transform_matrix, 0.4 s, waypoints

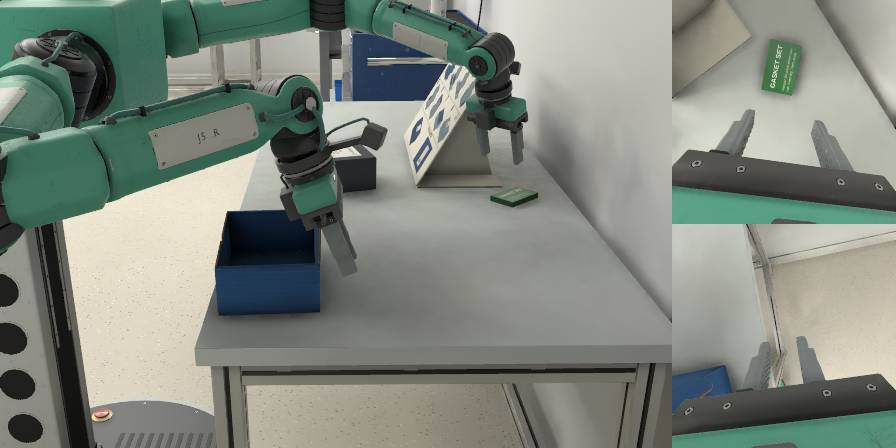R 479 -402 943, 35 0 -94, 0 -100 0, 30. L 792 195 902, 21 21 -95, 69 -72 -1, 68. Base. Camera 474 -1301 1349, -1 93 -37, 100 0 -1
right matrix: 0.936 0.002 0.351 0.479 0.001 -1.000 0.004 -0.402 0.351 -0.004 -0.936 0.943; gripper: 0.030
left matrix: 0.692 0.692 0.207 0.792 0.658 -0.722 0.214 0.195 0.297 -0.012 -0.955 0.902; gripper: 0.068
base: 0.000 0.000 0.000

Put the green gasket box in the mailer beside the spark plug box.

right matrix: 0.936 0.002 0.351 0.480 0.001 -1.000 0.003 -0.401 0.351 -0.002 -0.936 0.943
left matrix: 0.715 0.663 0.223 0.820 0.631 -0.749 0.203 0.237 0.302 -0.004 -0.953 0.885; gripper: 0.104
base: 0.001 0.000 0.000
